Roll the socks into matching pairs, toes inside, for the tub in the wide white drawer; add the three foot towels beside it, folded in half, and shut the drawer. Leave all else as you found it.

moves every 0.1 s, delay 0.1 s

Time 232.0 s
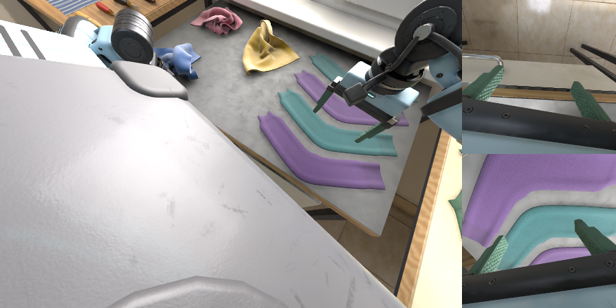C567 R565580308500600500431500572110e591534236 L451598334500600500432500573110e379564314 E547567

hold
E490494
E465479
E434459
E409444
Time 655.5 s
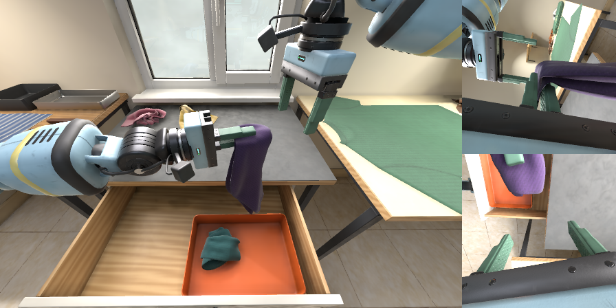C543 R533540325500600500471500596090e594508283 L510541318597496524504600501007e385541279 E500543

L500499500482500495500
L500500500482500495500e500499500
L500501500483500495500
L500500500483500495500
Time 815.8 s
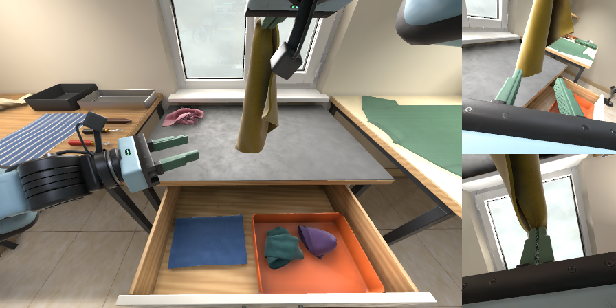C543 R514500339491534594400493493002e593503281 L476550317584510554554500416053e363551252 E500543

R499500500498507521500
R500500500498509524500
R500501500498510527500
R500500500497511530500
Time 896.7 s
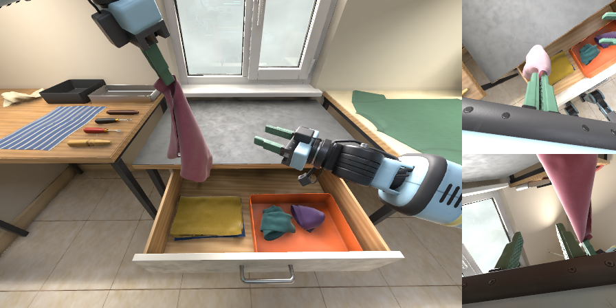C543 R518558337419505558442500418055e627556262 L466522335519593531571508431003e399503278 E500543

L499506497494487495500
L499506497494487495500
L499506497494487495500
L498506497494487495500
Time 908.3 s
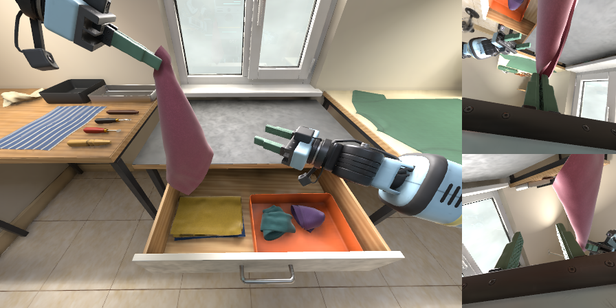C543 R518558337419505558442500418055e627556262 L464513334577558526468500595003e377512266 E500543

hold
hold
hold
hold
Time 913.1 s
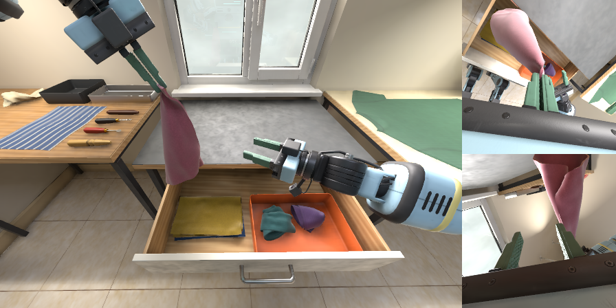C543 R510565331414507550450501414055e624559264 L463525332539591513581459542003e391507276 E500543

R497503498 L500505498505516508500
R497503498500499500500 L500505499505516507500
R496502497 L499504499505516507500
R497502497500499500500 L499504499504516508500
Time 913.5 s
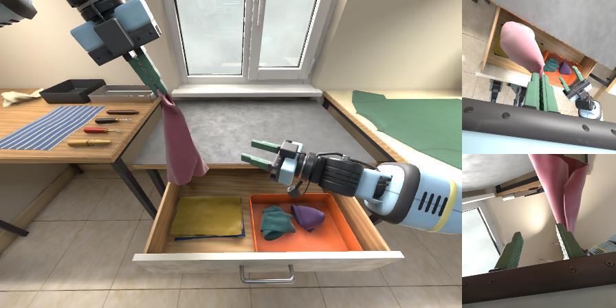C543 R509566330413507548452500413055e624559264 L463527332531594511593467519003e394507277 E500543

R497503497 L500503499504516508500e506495501
R497503497500499499500 L500503499505516507500
R496503497500498499500 L499502499505516507500
R496503497 L498501500504516507500
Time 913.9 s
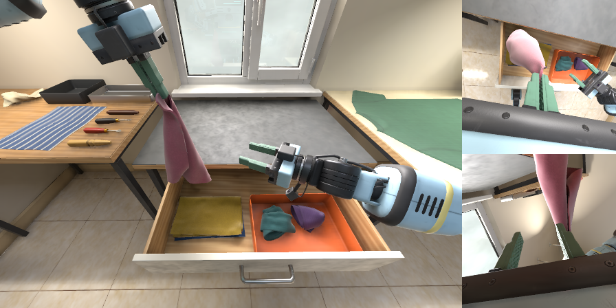C543 R507567329412508547453501412055e623560265 L462529331523597512597478493003e396505278 E500543

R497503498500499500500 L499500501503517507500
R497503497500499500500 L499500501503517508500
R497502497500499500500 L499500501503516508500
R496503497499499500500 L498500501502516507500
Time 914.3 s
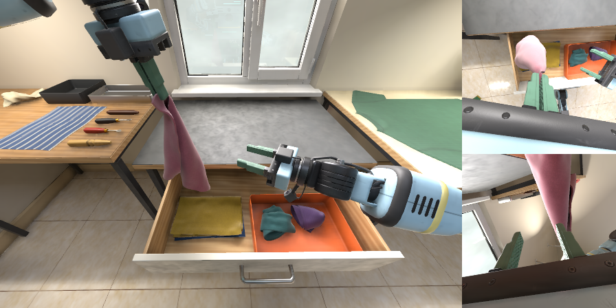C543 R506569327411508545455501411055e623561265 L462529331514598512593491465003e400505280 E500543

R496503497499498500500 L498500501502517507500
R497503498 L498500502502517507500
R497503498500499500500 L499499502502517507500
R497503497 L499499502503517507500
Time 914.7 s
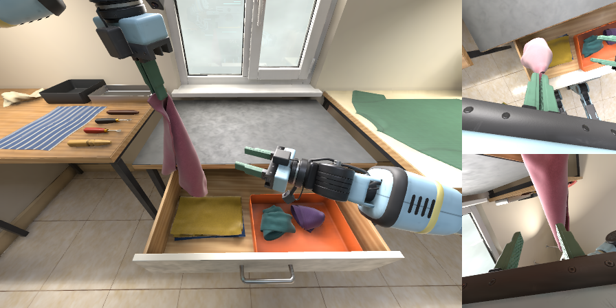C543 R504570326410508543457500410055e622561266 L461529332506599513582502443003e402504281 E500543

R497503497500499499500 L499499502503517507500
R497502497 L499500503502516507500
R497502498500499500500 L499500503502516507500
R497503497500498500500 L499500503502517507500
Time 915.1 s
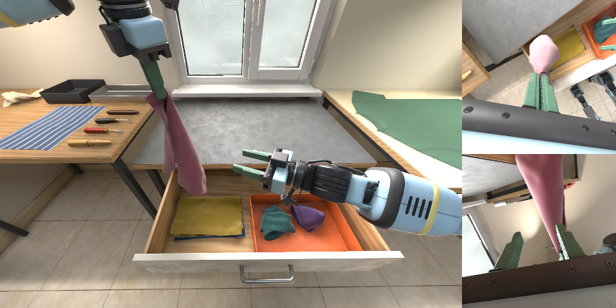C543 R503571325410509542458500409055e622561266 L461529333500599516567512426003e404504281 E500543

R496503497 L499499503503517508500
R496503497500499500500 L499499503503516509500
R497503497500499500500 L499499503502515509500
R497503497500499500500 L498499503501515510500e506493499
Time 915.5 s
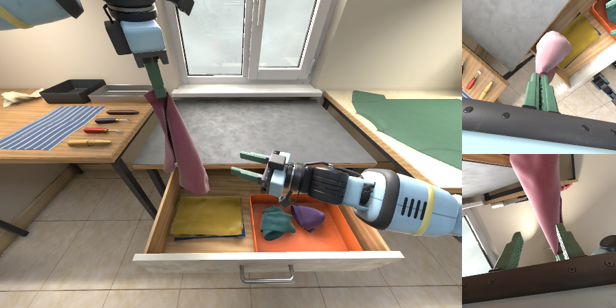C543 R502572324409509540459500409055e621562267 L460529334492597521544522413003e406503282 E500543

R496503497500498500500 L498498503502515511500
R497503497 L498497504502514511500
R497503498500499499500 L498496504502514511500
R497503498 L498496504502515511500
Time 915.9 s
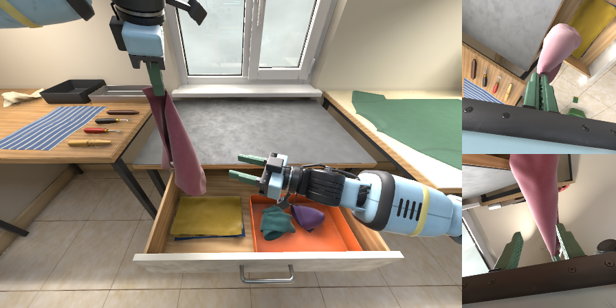C543 R500574323408509538461500408055e620562268 L459528336482595526520530407003e408500282 E500543

R497502498499499500500 L499496504502515511500
R497503497499499500500 L499496504502514511500
R497503497500499500500 L499495505502514511500
R497503497500499500500 L499494505502513510500
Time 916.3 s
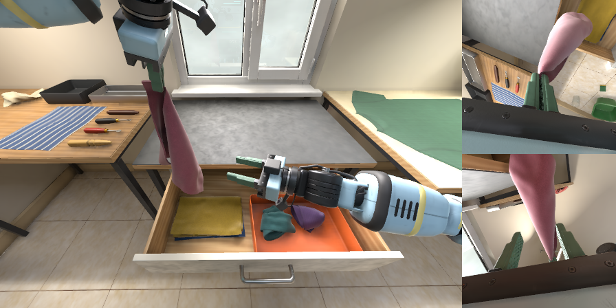C543 R499575322408510537463500407055e619562268 L459526338473590535494534406003e410499281 E500543

R497502498500499500500 L499495504501512509500
R497502498 L499497503501509507500
R498501499500499500500 L500498502501507505500
hold
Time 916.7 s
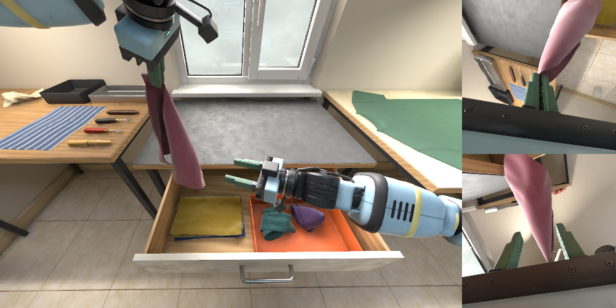C543 R497576321407510536464500407055e619563269 L458524340468585542473534410003e411497281 E500543

L500499500
hold
hold
hold
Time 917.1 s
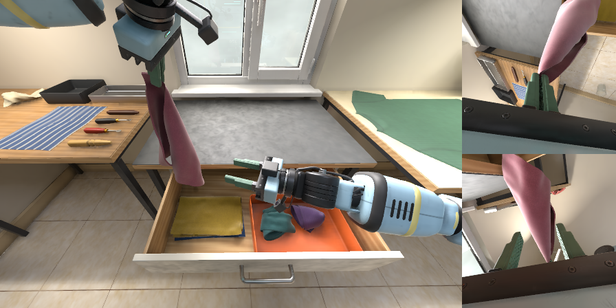C543 R497576321407510535464500407055e619563269 L458524340468585542473534410003e411497281 E500543

hold
hold
hold
hold
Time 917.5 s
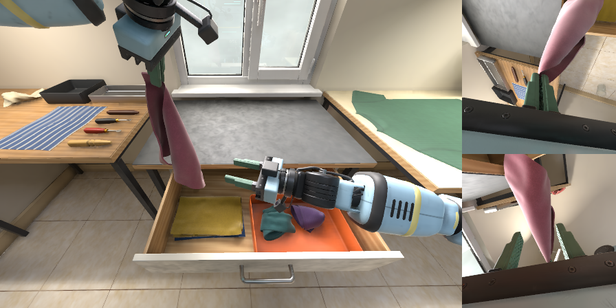C543 R497576321407510535464500407055e619562269 L458524340468585542473534410003e411497281 E500543

hold
hold
hold
hold
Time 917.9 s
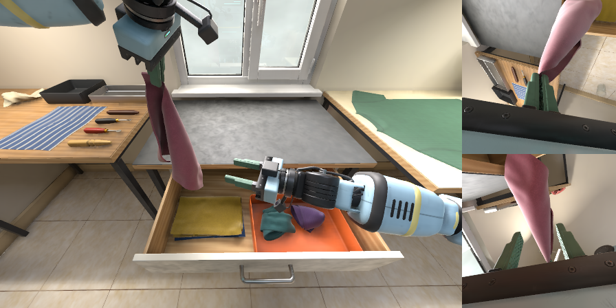C543 R497576321407510535464500407055e619562269 L458524340468585542473534410003e411497281 E500543

hold
hold
hold
hold
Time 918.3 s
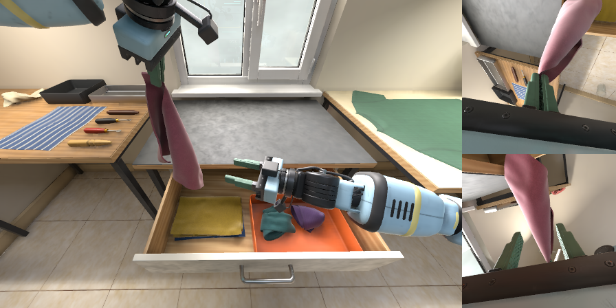C543 R497576321407510535464500407055e619562269 L458524340468585542473534410003e411497281 E500543

hold
hold
hold
hold
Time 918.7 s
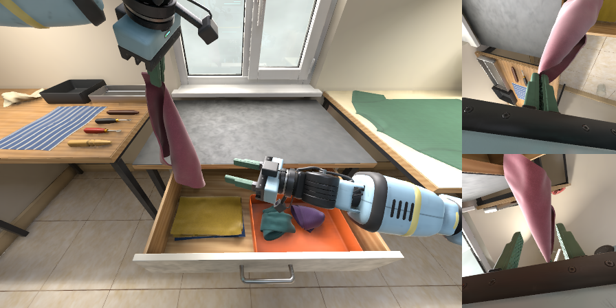C543 R497576321407510535464500407055e619563269 L458524340468585542473534410003e411497281 E500543

hold
hold
hold
hold
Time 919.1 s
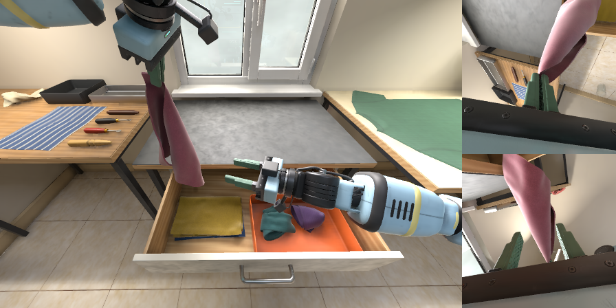C543 R497576321407510535464500407055e619563269 L458524340468585542473534410003e411497281 E500543

hold
hold
hold
hold
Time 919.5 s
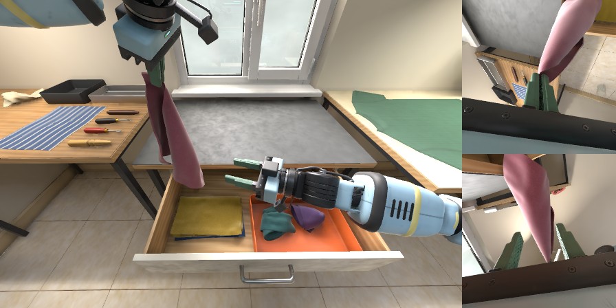C543 R497576321407510535464500407055e619563269 L458524340468585542473534410003e411497281 E500543

hold
hold
hold
hold
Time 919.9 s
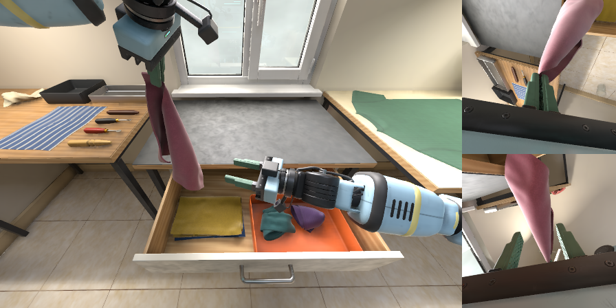C543 R497576321407510535464500407055e619563269 L458524340468585542473534410003e411497281 E500543

hold
hold
hold
hold
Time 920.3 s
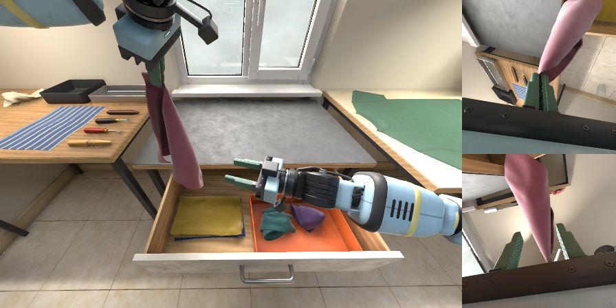C543 R497576321407510535464500407055e619563269 L458524340468585542473534410003e411497281 E500543

hold
hold
hold
hold
